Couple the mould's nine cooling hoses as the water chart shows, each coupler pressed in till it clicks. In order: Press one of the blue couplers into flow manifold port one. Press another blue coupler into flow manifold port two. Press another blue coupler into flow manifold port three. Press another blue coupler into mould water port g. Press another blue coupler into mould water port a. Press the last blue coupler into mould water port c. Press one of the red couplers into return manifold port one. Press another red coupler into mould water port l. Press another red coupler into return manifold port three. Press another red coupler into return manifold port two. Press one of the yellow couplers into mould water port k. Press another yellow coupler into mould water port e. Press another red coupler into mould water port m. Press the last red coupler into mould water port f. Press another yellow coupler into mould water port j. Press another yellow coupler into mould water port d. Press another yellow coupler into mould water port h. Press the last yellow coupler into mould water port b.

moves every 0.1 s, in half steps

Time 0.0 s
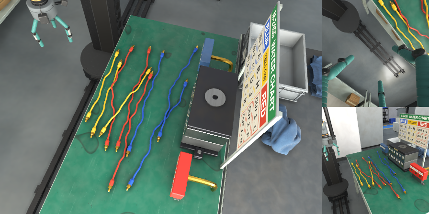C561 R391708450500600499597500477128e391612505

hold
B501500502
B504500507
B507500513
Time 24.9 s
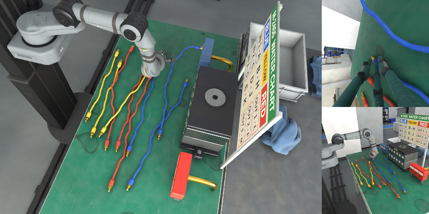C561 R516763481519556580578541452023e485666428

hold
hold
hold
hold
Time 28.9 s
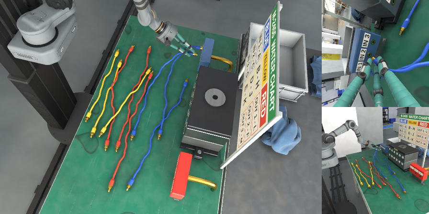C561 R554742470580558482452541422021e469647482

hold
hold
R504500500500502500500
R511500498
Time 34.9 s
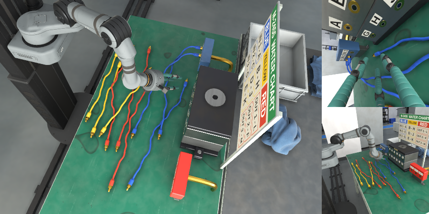C561 R535753427573557539516541410046e470654409

R502500499
R506502501
R512504504
R525508510501498502500
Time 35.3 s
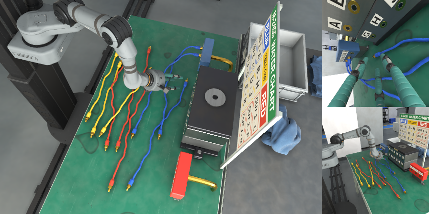C561 R537753428573557539516541410046e471654409

R537512514
R546518516500500500500
R548520520
R542524518
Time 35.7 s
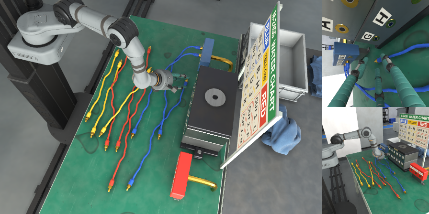C561 R546757432572557540516542411046e476659413

R532526513
R519526504
R508524502
R503518501
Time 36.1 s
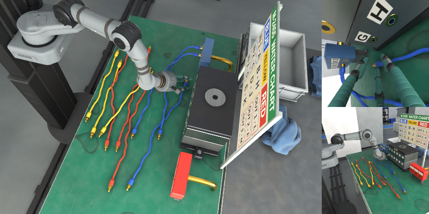C561 R550762433572557540516541410046e478665415

R501514502500502500500
R501516502
R501516502499502503490
R501516502499502503490
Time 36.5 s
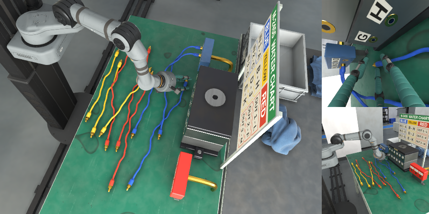C561 R550762433573556539516541410043e478666415

R501516502499502503490
R500514504499500503469
hold
hold
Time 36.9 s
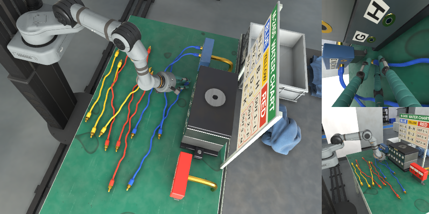C561 R550763433573557539516541410025e478667415

hold
hold
hold
hold
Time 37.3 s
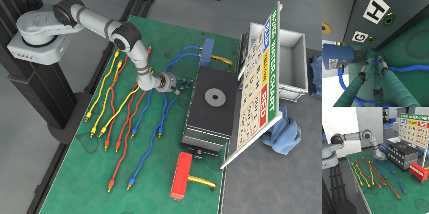C561 R550763433573557538515541410021e479667416

hold
hold
hold
hold
hold
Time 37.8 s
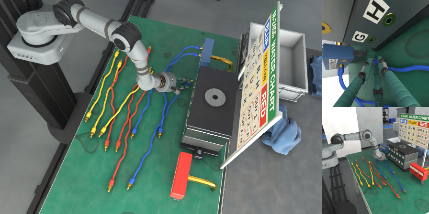C561 R550763433573557538515541410021e478667416

R499498506
R499486506
R500464507500504500500
R496444509500508500500
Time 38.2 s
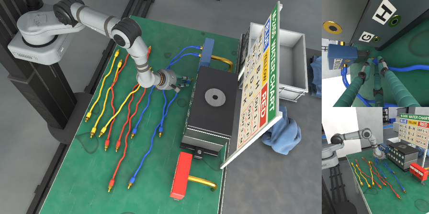C561 R550758434573557537513541410021e478663417

R492436521500514500500
R490436530500522500500
R488446541500530500500
R485458547500536500500
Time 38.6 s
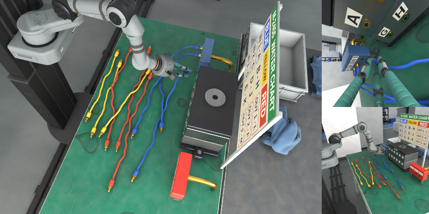C561 R547746441579557523497541409021e474649429

R484466550500538500500
R483470548500538500500
R483472548500540500500
R483474548500540500500
